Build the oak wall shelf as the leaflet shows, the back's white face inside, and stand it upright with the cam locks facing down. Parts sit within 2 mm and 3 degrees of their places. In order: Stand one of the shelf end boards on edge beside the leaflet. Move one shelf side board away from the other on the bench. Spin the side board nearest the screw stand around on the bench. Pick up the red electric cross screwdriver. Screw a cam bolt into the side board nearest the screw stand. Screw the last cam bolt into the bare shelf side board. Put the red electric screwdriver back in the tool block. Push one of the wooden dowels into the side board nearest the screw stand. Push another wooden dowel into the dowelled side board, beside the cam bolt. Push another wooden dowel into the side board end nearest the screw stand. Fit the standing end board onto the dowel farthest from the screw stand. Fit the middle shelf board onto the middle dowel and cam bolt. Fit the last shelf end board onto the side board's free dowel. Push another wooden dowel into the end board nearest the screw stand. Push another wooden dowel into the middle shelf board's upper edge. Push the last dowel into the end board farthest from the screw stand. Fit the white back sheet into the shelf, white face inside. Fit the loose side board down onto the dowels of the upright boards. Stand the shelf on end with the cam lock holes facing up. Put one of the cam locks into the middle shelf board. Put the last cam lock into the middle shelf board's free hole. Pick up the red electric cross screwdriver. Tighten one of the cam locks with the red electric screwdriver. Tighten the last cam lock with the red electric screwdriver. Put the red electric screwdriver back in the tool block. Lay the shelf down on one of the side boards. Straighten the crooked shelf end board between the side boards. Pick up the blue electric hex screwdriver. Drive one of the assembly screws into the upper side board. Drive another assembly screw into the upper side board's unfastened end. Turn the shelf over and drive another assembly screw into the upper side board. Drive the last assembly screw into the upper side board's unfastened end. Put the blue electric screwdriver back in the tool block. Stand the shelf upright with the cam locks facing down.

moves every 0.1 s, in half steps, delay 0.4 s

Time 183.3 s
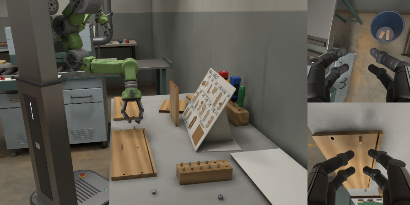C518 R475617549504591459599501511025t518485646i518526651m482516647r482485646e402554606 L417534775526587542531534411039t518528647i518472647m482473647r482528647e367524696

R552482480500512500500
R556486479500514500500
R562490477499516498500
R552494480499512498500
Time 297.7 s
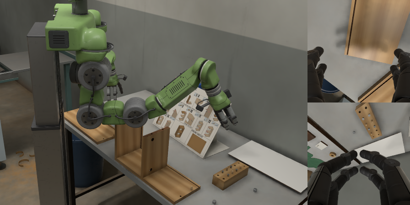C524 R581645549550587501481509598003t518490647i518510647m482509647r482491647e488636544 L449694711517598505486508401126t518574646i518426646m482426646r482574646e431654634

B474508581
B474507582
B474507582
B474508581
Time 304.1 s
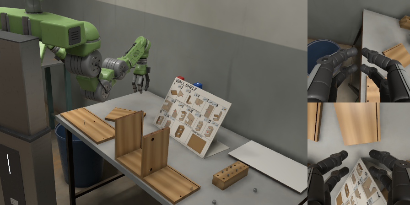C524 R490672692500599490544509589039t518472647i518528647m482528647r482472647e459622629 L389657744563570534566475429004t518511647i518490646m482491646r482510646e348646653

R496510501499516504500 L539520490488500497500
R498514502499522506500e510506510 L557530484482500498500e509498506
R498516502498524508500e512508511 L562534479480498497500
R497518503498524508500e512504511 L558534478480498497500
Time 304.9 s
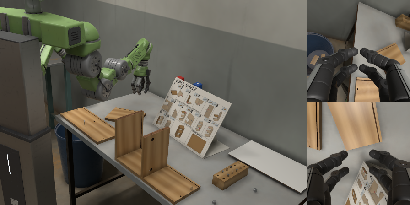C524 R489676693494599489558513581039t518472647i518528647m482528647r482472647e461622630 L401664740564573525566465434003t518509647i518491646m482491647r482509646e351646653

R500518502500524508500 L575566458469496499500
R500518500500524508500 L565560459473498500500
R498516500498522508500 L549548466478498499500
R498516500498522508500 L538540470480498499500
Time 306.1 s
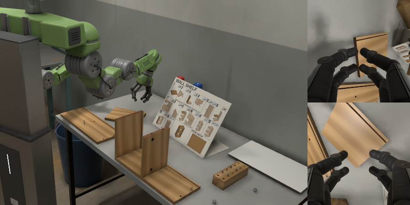C524 R488688696470595494587530538039t518472647i518528647m482528647r482472647e468623632 L435698719564576489569436466003t518509647i518491646m482491647r482509646e363649656

R504518499498522508500 L516514485494500501500
R505520497499522506500
R503518497499522506500
R503518497498522508500
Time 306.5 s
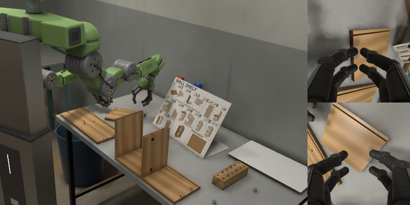C524 R489693696465594498591535522039t518472647i518528647m482528647r482472647e470624632 L443706713563575480570433475003t518509647i518491646m482491647r482509646e367650657

R503520497498524508500 L498498498
R505520497499524506500
R505520497499522506500
R507520497499522506500
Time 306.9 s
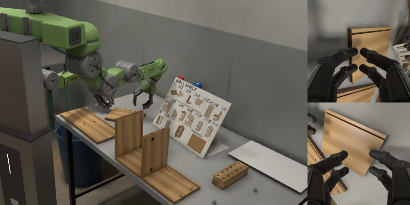C524 R490697696460591502591540506039t518472647i518528647m482528647r482472647e473626631 L444707712563574478570433476003t518509647i518491646m482491647r482509646e368650658

R507518495499522506500
R510520492498522508500
R513522489498524508500
R512516491499520506500
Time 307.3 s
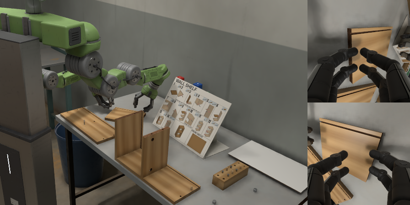C524 R491702697456589508589545490039t518472647i518528647m482528647r482472647e475627630 L444707712563574479570433476003t518509647i518491646m482491647r482509646e368650658

R506508493502510502500
hold
hold
hold
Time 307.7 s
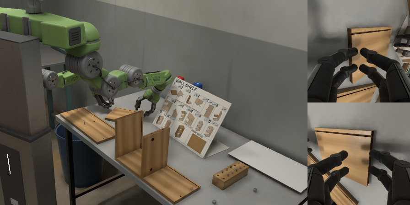C524 R494707695453587514583549474039t518472647i518528647m482528647r482472647e477629628 L444707712563574479570433476003t518509647i518491646m482491647r482509646e368650658

hold
hold
R495496497 L496498499
hold
hold
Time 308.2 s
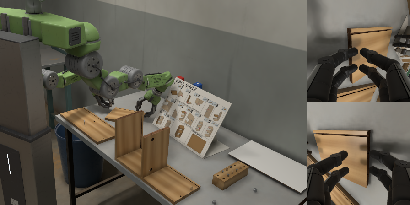C524 R494707695453587516582550472039t518472647i518528647m482528647r482472647e478630627 L444707712563574479570433476003t518509647i518491646m482491647r482509646e368650658

hold
hold
R496508499498500500500 L498508498
R494516499e501514506 L499518496500498500500e501500504
R494520499e500512502 L501522496e503508503
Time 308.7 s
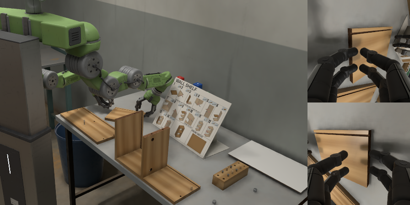C524 R494707695453587516582550473039t518472647i518528647m482528647r482472647e477631627 L444707712563574479570433476003t518509647i518491646m482491647r482509646e368650658

R494520499 L500522498
R494516499 L500516498
R494510499 L501510496
R492504500 L505504495
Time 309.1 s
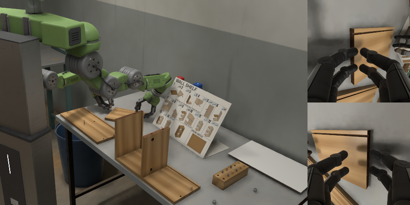C524 R494710695453587515582550472039t518472647i518528647m482528647r482472647e477632627 L444710712563574479571433477003t518509647i518491646m482491647r482509646e368650658

R489500502 L507500495
R488498499 L507500495
R488498499 L507500495
R487498501 L505500497
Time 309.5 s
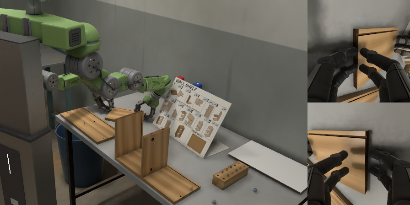C524 R493713695453587515582550472039t518472647i518528647m482528647r482472647e477633628 L445713711563574479571433477003t518509647i518491646m482491647r482509646e368652658

R487498501m500499500 L505502495
R487500501 L507502495
R485500501i500496499m500495499 L510504494
R487496501i500494499
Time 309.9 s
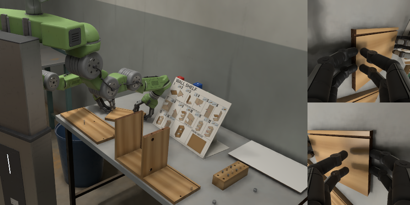C524 R491713696453587515582550472041t518472647i518529647m482530647r482472647e476634628 L447713711563574479571433477003t518509647i518490646m482490647r482509646e369652658

R487492501500500500500i500492499m500491499
R487484501499500496500i500490499m500489499 L505504495
R485474501497500493500i500488499m500487499 L503504495
R483464502497498493500i500487498m500486498 L501504494
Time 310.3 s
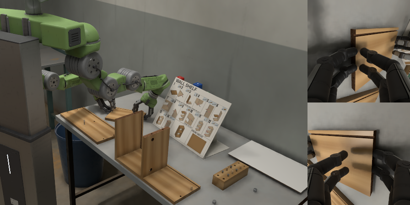C524 R490713696454587515583549472046t518472647i518534647m482535647r482472647e475634628 L447713711563575479571434476004t518509647i518490646m482490646r482509646e370651658

R478458505496498491500i500486498m500485498 L501504496
R474454506496500489500i500485498m500484498 L499504496i500502500m500502500
R470450507495500487500i500484498m500484497 L499504496m500502501
R465448508495500487500m500484497 L499504496
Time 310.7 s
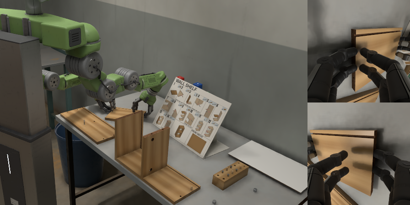C524 R489709696458590514585544471046t518472647i518534647m482535647r482472647e473633627 L447713711563575479571434476004t518509647i518490646m482490646r482509646e370651658

R460448511495500487500i500485497m500484496 L498504498
R456450513493500486500i500485497m500484497 L498504498i500502500
R454454514493500486500 L498504498
R449456515495498487500 L498506498i500503500m500503500
